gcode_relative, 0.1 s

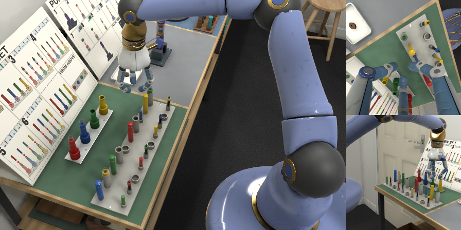R 533 -221 128, 1 0 -100, -50 86 -1, 27, tips 0 -21 146, 18 11 146, -19 10 147. Base. Camera 257 420 801, 15 -64 -75, -95 -31 7

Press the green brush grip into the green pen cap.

G91 G1 X-8.5 Y-13.9 Z-7.8 A0.0 B0.0 C0.0 S26.5
